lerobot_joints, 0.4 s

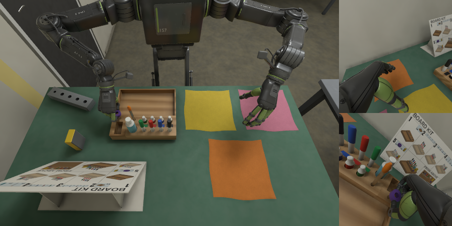R joints 90 71 -105 124 46 -61 70, 450 -280 86, -1 0 -100, 100 -4 -1, 17, tips 17 24 107, 17 68 108, 6 45 64, -10 41 58, -21 41 52. L joints 77 69 -71 102 -88 53 -147, 522 257 203, -5 -46 -89, -99 11 0, 96, tips 15 12 123, 21 -106 124, 4 -106 125, -13 -107 122, -28 -104 102. Torso joints 397. Base. Camera 858 -33 760, -51 0 -86, 4 100 -2
{"right_j1.pos": 89.7, "right_j2.pos": 70.5, "right_j3.pos": -104.9, "right_j4.pos": 124.2, "right_j5.pos": 46.3, "right_j6.pos": -60.6, "right_j7.pos": 69.8, "right_grip.pos": 18, "right_thumb_x.pos": 17.0, "right_thumb_y.pos": 24.3, "right_thumb_z.pos": 106.7, "right_index_x.pos": 17.4, "right_index_y.pos": 67.8, "right_index_z.pos": 107.7, "right_middle_x.pos": 6.5, "right_middle_y.pos": 44.5, "right_middle_z.pos": 64.3, "right_ring_x.pos": -9.6, "right_ring_y.pos": 41.3, "right_ring_z.pos": 57.5, "right_little_x.pos": -21.4, "right_little_y.pos": 40.7, "right_little_z.pos": 52.3, "left_j1.pos": 76.9, "left_j2.pos": 68.6, "left_j3.pos": -70.7, "left_j4.pos": 101.6, "left_j5.pos": -88.0, "left_j6.pos": 53.1, "left_j7.pos": -146.8, "left_grip.pos": 100, "left_thumb_x.pos": 15.1, "left_thumb_y.pos": 12.0, "left_thumb_z.pos": 123.1, "left_index_x.pos": 21.1, "left_index_y.pos": -105.6, "left_index_z.pos": 124.2, "left_middle_x.pos": 4.0, "left_middle_y.pos": -106.2, "left_middle_z.pos": 125.3, "left_ring_x.pos": -12.5, "left_ring_y.pos": -106.9, "left_ring_z.pos": 121.5, "left_little_x.pos": -28.1, "left_little_y.pos": -104.4, "left_little_z.pos": 102.2, "t1.pos": 396.6, "forward.pos": 0.0, "left.pos": 0.0, "turn_left.pos": 0.0}

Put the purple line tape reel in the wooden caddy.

{"right_j1.pos": 88.7, "right_j2.pos": 69.7, "right_j3.pos": -105.1, "right_j4.pos": 123.7, "right_j5.pos": 45.0, "right_j6.pos": -60.2, "right_j7.pos": 70.9, "right_grip.pos": 2, "right_thumb_x.pos": 16.8, "right_thumb_y.pos": 27.5, "right_thumb_z.pos": 105.3, "right_index_x.pos": 18.2, "right_index_y.pos": 63.1, "right_index_z.pos": 105.9, "right_middle_x.pos": 6.5, "right_middle_y.pos": 44.6, "right_middle_z.pos": 64.3, "right_ring_x.pos": -9.7, "right_ring_y.pos": 40.8, "right_ring_z.pos": 58.0, "right_little_x.pos": -21.1, "right_little_y.pos": 40.7, "right_little_z.pos": 52.3, "left_j1.pos": 76.9, "left_j2.pos": 68.6, "left_j3.pos": -70.7, "left_j4.pos": 101.6, "left_j5.pos": -87.9, "left_j6.pos": 53.1, "left_j7.pos": -146.8, "left_grip.pos": 100, "left_thumb_x.pos": 15.0, "left_thumb_y.pos": 12.0, "left_thumb_z.pos": 123.1, "left_index_x.pos": 21.1, "left_index_y.pos": -105.6, "left_index_z.pos": 124.2, "left_middle_x.pos": 4.0, "left_middle_y.pos": -106.2, "left_middle_z.pos": 125.3, "left_ring_x.pos": -12.6, "left_ring_y.pos": -106.9, "left_ring_z.pos": 121.5, "left_little_x.pos": -28.2, "left_little_y.pos": -104.4, "left_little_z.pos": 102.2, "t1.pos": 396.6, "forward.pos": 0.0, "left.pos": 0.2, "turn_left.pos": 0.0}
